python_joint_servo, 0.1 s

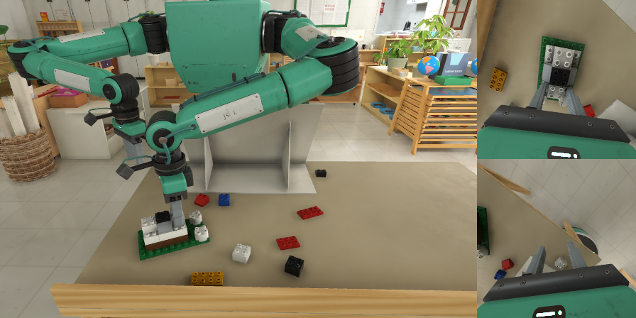R joints 80 43 -97 122 -104 82 110, 452 -150 847, -1 0 -100, -49 -87 0, 46. L joints 84 21 -104 85 85 -73 12, 616 58 805, 0 0 -100, -81 -58 0, 41. Torso joints 609. Base. Camera 1081 337 1211, -86 -23 -45, -25 97 -1
right.servo_j([1.393, 0.751, -1.697, 2.135, -1.812, 1.433, 1.921])
right.gripper.move(0.046)
left.servo_j([1.466, 0.362, -1.820, 1.489, 1.486, -1.273, 0.202])
left.gripper.move(0.041)
torso.move(0.609)
base.move(0.000, 0.000, 0.000)

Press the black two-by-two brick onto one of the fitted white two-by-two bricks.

right.servo_j([1.392, 0.751, -1.697, 2.135, -1.814, 1.432, 1.921])
left.servo_j([1.482, 0.370, -1.808, 1.502, 1.498, -1.293, 0.220])
